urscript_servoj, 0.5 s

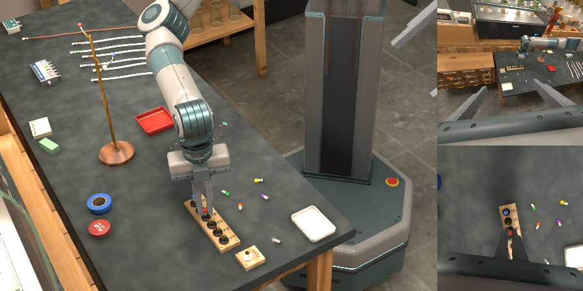R joints 60 22 -65 61 -120 87 9, 726 -209 845, -1 0 -100, -42 91 0, 10. L joints 52 44 -21 109 -90 89 2, 624 215 1206, 28 -68 -68, -77 -58 26, 128. Torso joints 817. Camera 1711 186 1898, -73 -26 -64, -27 96 -8
servoj([1.0476, 0.3861, -1.1392, 1.0717, -2.0915, 1.5219, 0.1553]) # right
rq_move(236) # right
servoj([0.9027, 0.7739, -0.3733, 1.9067, -1.5628, 1.5599, 0.0306]) # left
rq_move(0) # left
set_torso([0.817])

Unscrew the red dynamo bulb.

servoj([1.1109, 0.4044, -1.2869, 1.0685, -1.9898, 1.4486, -1.0465]) # right
rq_move(238) # right
servoj([0.9018, 0.7735, -0.3738, 1.9056, -1.5634, 1.5594, 0.0291]) # left
